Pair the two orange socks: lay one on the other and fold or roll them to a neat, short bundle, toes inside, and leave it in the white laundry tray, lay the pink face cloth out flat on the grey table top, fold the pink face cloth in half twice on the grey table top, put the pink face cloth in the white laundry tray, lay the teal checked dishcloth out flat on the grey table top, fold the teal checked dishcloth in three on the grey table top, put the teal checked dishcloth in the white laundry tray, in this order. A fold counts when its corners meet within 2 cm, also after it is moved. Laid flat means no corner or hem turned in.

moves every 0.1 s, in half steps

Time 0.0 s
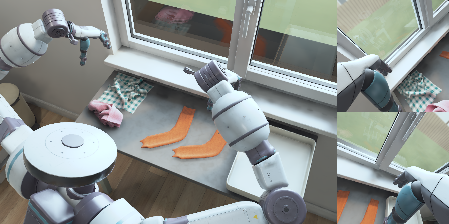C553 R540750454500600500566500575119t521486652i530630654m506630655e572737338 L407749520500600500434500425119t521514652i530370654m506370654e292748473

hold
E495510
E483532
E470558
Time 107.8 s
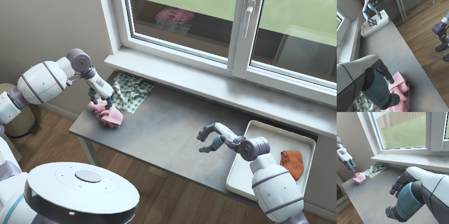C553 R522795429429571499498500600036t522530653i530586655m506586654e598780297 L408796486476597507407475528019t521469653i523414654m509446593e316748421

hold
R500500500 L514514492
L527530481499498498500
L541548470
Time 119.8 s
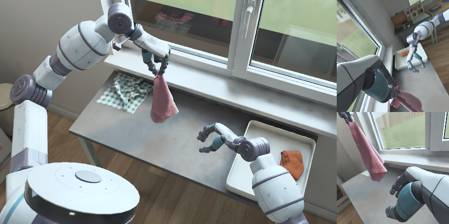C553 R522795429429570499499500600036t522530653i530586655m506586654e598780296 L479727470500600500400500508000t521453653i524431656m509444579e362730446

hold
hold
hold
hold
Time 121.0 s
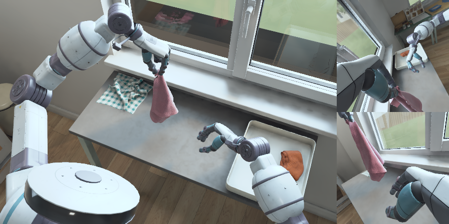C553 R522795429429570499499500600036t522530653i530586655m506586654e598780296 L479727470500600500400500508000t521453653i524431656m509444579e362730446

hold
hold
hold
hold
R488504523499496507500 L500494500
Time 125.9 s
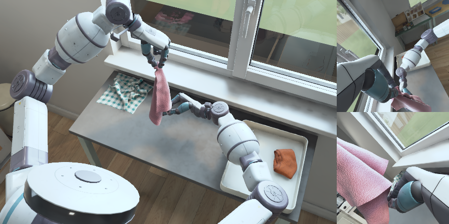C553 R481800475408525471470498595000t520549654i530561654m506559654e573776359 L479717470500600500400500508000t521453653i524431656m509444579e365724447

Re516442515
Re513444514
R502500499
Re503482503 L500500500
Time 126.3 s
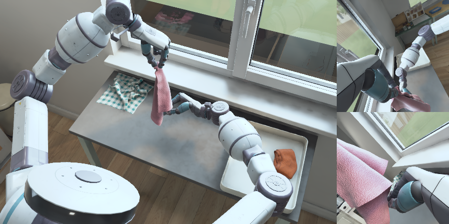C553 R481800476408525471470498595000t520549654i530561654m506559654e575766361 L479717470500600500400500508000t521453653i524431656m509444579e365724447

hold
hold
hold
hold
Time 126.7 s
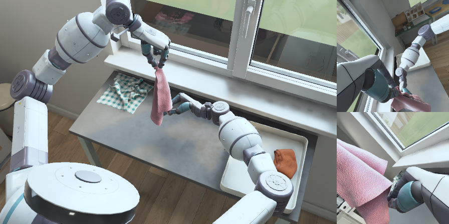C553 R482800475408525471470498595000t520549654i530560654m506559654e576765361 L479717470500600500400500508000t521453653i524431656m509444579e365724447

hold
hold
hold
hold
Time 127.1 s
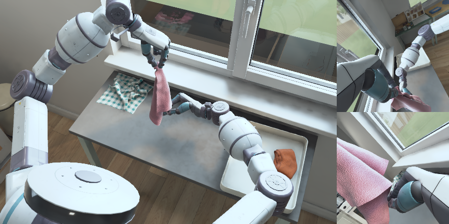C553 R481800475408525471470498595000t520549654i530560654m506559654e576765361 L479717470500600500400500508000t521453653i524431656m509444579e365724447

hold
hold
hold
hold
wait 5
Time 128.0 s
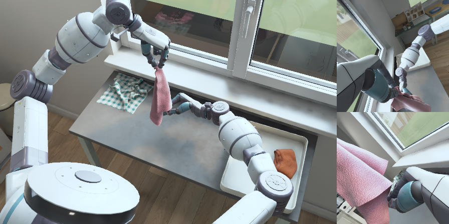C553 R481800475408525471470498595000t520549654i530560654m506559654e576765361 L479717470500600500400500508000t521453653i524431656m509444579e365724447

hold
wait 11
R503498501i499491496
R505498502t503515495i499497499m500500499e500508496
R505496502t502503498i500505500m500507500e499514494
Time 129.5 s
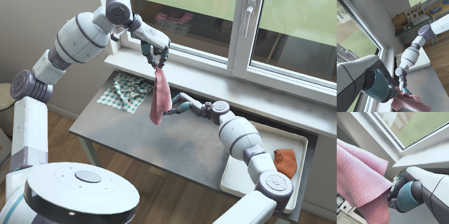C553 R482799476408525471470498595000t520550654i530561654m506559654e576766361 L479717470500600500400500508000t521453653i524431656m509444579e365724447

R505498502t501491500i500509500m500517501e498516495
R505496502t501487500i500514500e497514497 L500498500
R508496503t500499501i500502500m500502501e499510494 L500498500
R517492503499504498500t500501500i500501500m500498500e506508489 L500498500
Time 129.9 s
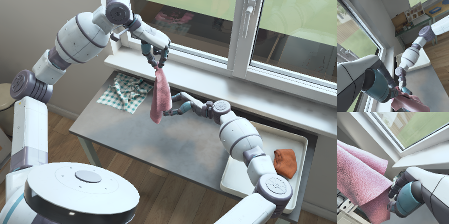C553 R483799476408526471470498595012t521542653i530573655m506574655e575769360 L479717470500600500400500508000t521453653i524431656m509444579e365724447

R531484506500506496500t500499500i500501500m500501500e512504483 L500494500
R544480504501510493500t500493500i500507500m500508500e520502476 L500490500500506500500
R547478503500516491500t500490500i500510500m500510500e527498468 L500488500500512500500
R546480490499524492500t500489500i500511500m500511500e542498443 L500486500500524500500
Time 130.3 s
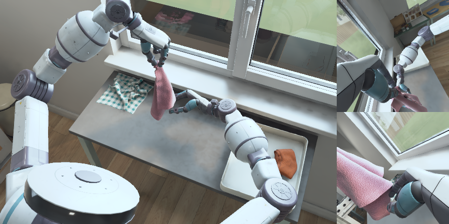C553 R491795478407530478477500597018t521538654i530577655m506578655e579769355 L479716471500600500401500512000t521453653i524431656m509444579e366724447

R538484476499532492500t500489500i500511500m500511500e554492425 L500486500500534500500
R531488466499536494500m500507500e558482419 L502486499500538500500
R525486462502534495500 L502486499500540500500
R518490463500532496500 L500488500500540500500
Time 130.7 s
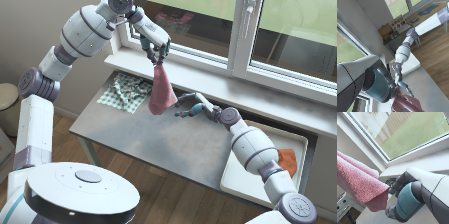C553 R498793473406534499500501600039t521528653i530588655m506588655e590765340 L479713470501600500407500536000t522453653i524431656m509444579e373723448

R515492465500532496500 L500488500501540502500
R514492467500532496500e540404462 L500488500501538502500
R516492468500528496500 L500488500500536500500
R512492479501518497500 L500494500500524500500
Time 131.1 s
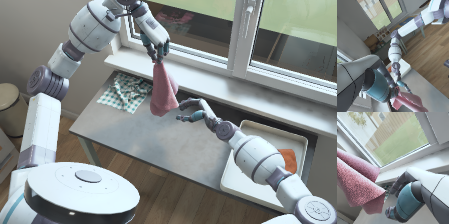C553 R501791467409537520522500598040t521528654i530588655m506588655e598748332 L479710470501600500420500560000t523453654i524431656m509444579e381722449

R505498491499508498500
L501500502
hold
hold
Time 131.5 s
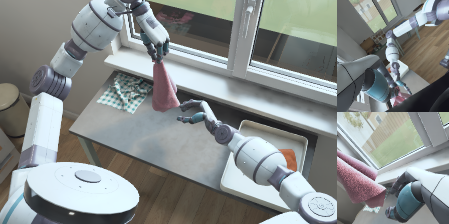C553 R501791466410537523525500597040t521528654i530588655m506588655e599743332 L479710471501600500423500563000t523453654i524431656m509444579e383721449

hold
hold
hold
hold
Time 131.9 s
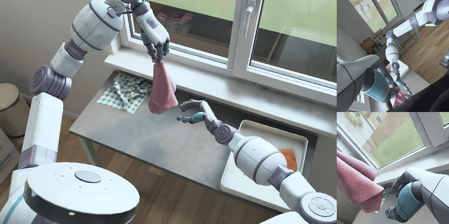C553 R502791466410538523525500597040t521528654i530588655m506588655e599743332 L479710470500600500423500563000t523453654i524431656m509444579e383721449

hold
hold
hold
hold
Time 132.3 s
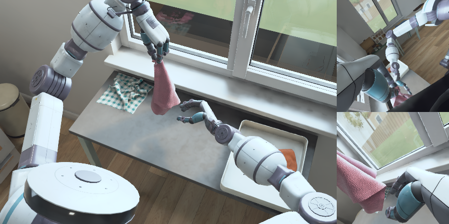C553 R502791466410538523525500597040t521528654i530588655m506588655e599743332 L479710470500600500423500563000t523453654i524431656m509444579e383721449

hold
hold
hold
hold
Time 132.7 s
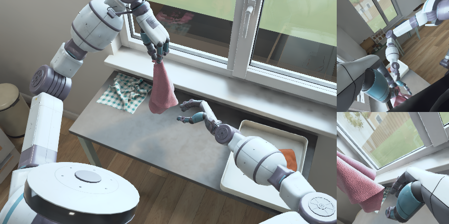C553 R501791466410538523525500597040t521528654i530588655m506588655e599743332 L479710471500600500423500563000t523453654i524431656m509444579e383721449

hold
hold
hold
hold
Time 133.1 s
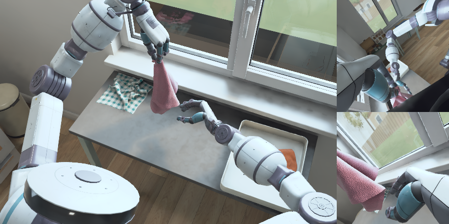C553 R501791466410538523525500597040t521528654i530588655m506588655e599743332 L479710470500600500423500563000t523453654i524431656m509444579e383721449

hold
hold
hold
hold
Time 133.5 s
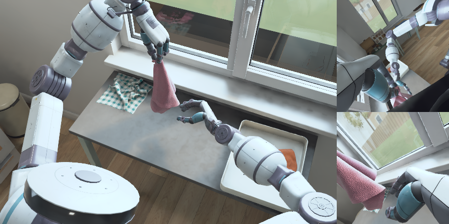C553 R501791466410538523525500597040t521528654i530588655m506588655e599743332 L479710470500600500423500563000t523453654i524431656m509444579e383721449

hold
hold
hold
hold
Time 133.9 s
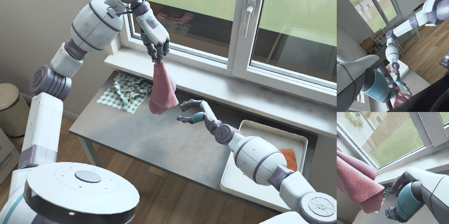C553 R502791466410538523525500597040t521528654i530588655m506588655e599743332 L479710470500600500423500563000t523453654i524431656m509444579e383721449

hold
hold
hold
hold
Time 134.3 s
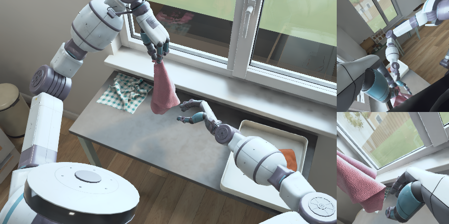C553 R502791466410538523525500597040t521528654i530588655m506588655e599743332 L479710470500600500423500563000t523453654i524431656m509444579e383721449

hold
hold
hold
hold
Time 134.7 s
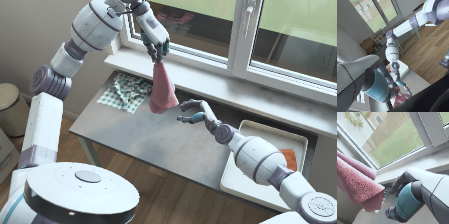C553 R502791466410538523525500597040t521528654i530588655m506588655e599743332 L479710470500600500423500563000t523453654i524431656m509444579e383721449

hold
hold
hold
hold
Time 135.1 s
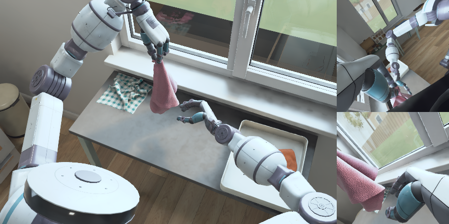C553 R502791466410538523525500597040t521528654i530588655m506588655e599743332 L479710470500600500423500563000t523453654i524431656m509444579e383721449

hold
hold
hold
hold
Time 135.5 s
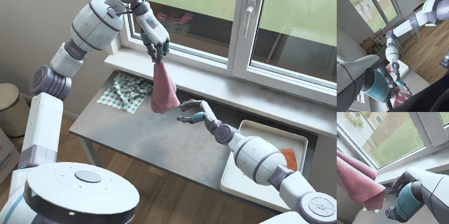C553 R502791466410538523525500597040t521528654i530588655m506588655e599743332 L479710470500600500423500563000t523453654i524431656m509444579e383721449

hold
hold
hold
hold
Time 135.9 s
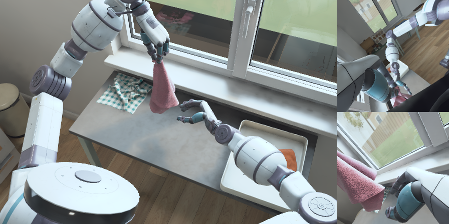C553 R502791466410538523525500597040t521528654i530588655m506588655e599743332 L479710470500600500423500563000t523453654i524431656m509444579e383721449

hold
hold
hold
hold
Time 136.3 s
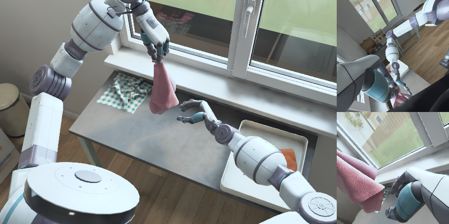C553 R502791466410538523525500597040t521528654i530588655m506588655e599743332 L479710470500600500423500563000t523453654i524431656m509444579e383721449

hold
hold
hold
hold
